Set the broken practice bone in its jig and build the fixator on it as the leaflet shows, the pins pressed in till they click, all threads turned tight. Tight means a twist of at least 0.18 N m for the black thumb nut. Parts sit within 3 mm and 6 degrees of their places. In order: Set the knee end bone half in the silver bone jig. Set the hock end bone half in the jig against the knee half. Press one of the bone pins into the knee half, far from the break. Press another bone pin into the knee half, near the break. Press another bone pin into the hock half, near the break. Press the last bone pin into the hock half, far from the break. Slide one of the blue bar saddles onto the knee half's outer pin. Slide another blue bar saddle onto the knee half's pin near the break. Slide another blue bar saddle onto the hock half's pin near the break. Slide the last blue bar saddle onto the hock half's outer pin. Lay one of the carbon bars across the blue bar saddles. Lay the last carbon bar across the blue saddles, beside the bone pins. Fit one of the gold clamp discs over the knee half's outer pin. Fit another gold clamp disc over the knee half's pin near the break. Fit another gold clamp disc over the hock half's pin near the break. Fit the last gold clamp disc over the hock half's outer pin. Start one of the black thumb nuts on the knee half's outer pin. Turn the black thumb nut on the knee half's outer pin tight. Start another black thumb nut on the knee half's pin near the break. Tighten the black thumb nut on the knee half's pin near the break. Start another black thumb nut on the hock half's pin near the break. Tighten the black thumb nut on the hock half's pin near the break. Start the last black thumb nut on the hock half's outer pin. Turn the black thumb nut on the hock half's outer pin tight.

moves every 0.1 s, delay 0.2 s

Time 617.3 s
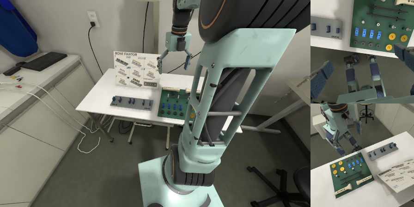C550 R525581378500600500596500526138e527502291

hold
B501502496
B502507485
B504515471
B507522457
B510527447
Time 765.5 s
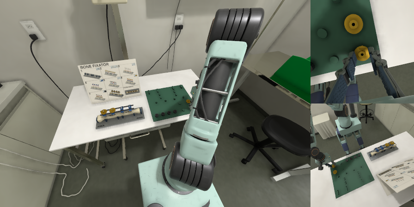C550 R574655376500600500597500526031e545521322

hold
hold
hold
hold
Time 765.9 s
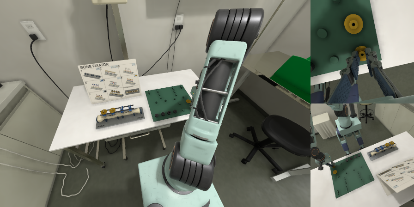C550 R574655376500600500597500526017e545521322

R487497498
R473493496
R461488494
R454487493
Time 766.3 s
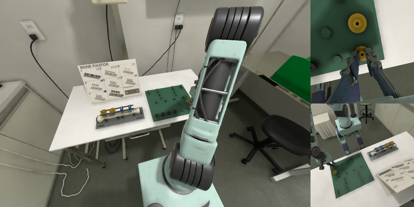C550 R568653375500600501597499526017e542519321

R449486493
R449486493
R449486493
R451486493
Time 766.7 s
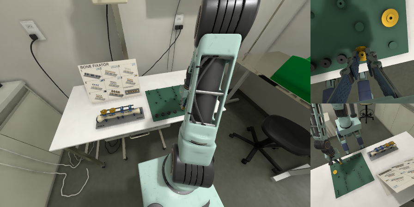C550 R547647372501600501597499526017e531513314

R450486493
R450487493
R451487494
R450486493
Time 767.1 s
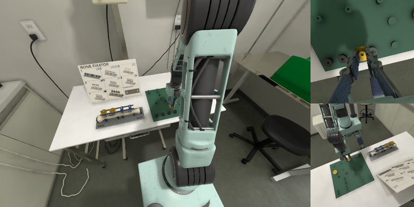C550 R525641368501600500597499526018e523509307

R450486493
R449486493
R450487493
R450487494
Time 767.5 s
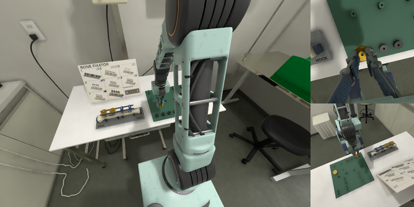C550 R503635365501600500597499526017e516507301

R450487493
R449486493
R449487493
R451487493
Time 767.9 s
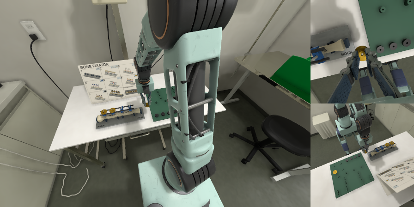C550 R481629362501600500597499526017e510506298

R451487493
R450487493
R450489493
R452492494
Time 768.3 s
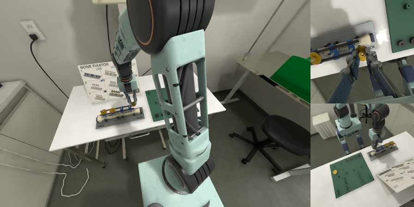C550 R459623359501600500597499526017e504508299

R466503495
R483514498
R494514500
R498509500
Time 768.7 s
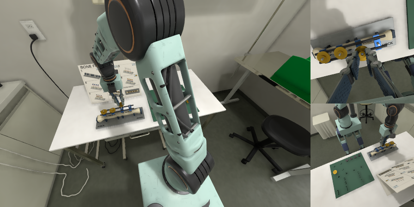C550 R444624356501600500597499526017e496512301

R500504500
hold
hold
hold
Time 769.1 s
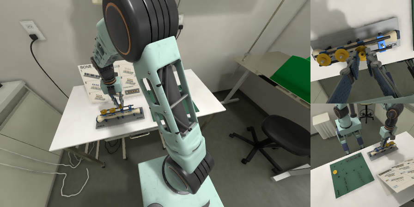C550 R444627356501600500597499526017e496512302

R500501500
R500503500
R500505500
R500505500
R500506500
R500506500
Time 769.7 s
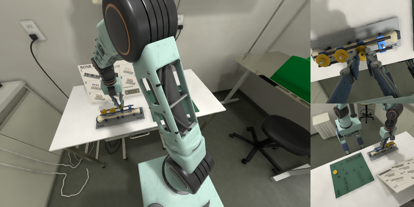C550 R444628356501600500597499526017e495513302

R500506500
R501505500
R501505499
R500505500
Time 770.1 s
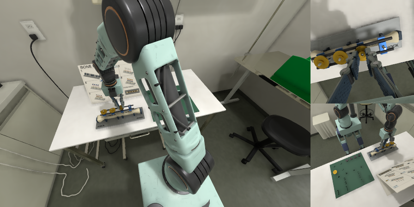C550 R444631356501600500597499526017e494513303

R499506500
R500505500
R500500500
hold
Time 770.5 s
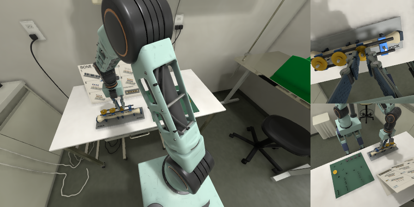C550 R444633356501600500597499526017e494514304

hold
hold
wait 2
R500500500500500500512
hold
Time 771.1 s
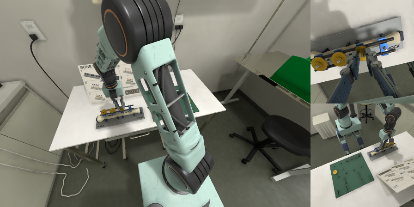C550 R444633356501600500597499526017e494514304

hold
hold
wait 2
R502487500
R506475502500500500503
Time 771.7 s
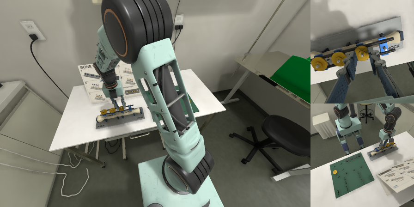C550 R444633356501600500597499526029e494514304

R521474506
R536483510
R545495513
R548505514
